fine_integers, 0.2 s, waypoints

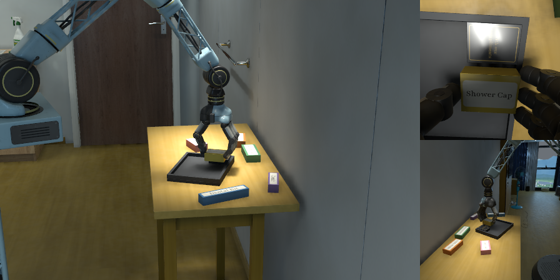R 742 -12 80, 0 0 -100, 77 -64 0, 70, tips 0 -48 176, 30 45 178, 0 45 178, -30 45 178. Camera -148 -1823 780, 41 86 -31, 90 -43 0
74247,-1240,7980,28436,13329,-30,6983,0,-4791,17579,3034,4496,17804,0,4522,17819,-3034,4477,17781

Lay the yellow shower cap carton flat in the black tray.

74202,-1267,7928,28458,13270,-40,5501,0,-4252,17491,3034,4167,17712,0,4193,17722,-3034,4225,17729
